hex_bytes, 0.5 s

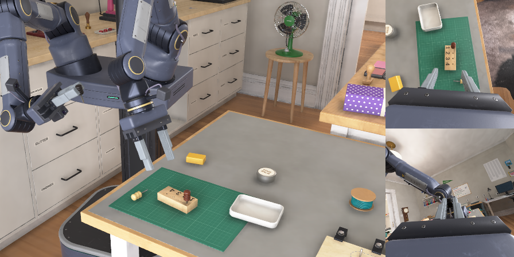R -269 359 1006, 80 -50 -34, -24 24 -94, 15. L -66 501 929, 35 89 -29, -67 2 -74, 58. Camera 1376, 1 41 91, 100 -2 0

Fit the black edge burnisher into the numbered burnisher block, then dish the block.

800800800800800800FFF7B481E91E81B83775F6AE
